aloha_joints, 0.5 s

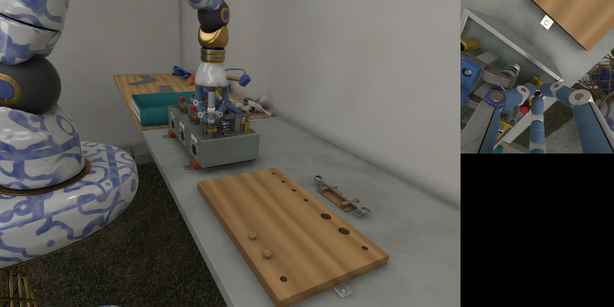R joints 18 19 37 117 -14 48 -160, 440 99 124, 0 2 -100, -99 -11 -1, 10, tips 0 -11 147, 11 7 147, -12 7 147. Torso joints 515. Base. Camera 163 -577 354, 41 82 -41, 90 -43 4
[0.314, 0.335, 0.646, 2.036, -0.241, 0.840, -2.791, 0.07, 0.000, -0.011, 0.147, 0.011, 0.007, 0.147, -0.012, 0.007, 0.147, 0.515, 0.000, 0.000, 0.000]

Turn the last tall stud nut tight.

[0.162, 0.306, 0.464, 2.035, -0.158, 0.832, -1.965, 0.00, 0.000, -0.001, 0.142, 0.001, 0.001, 0.141, 0.000, 0.000, 0.140, 0.515, 0.000, 0.000, 0.000]
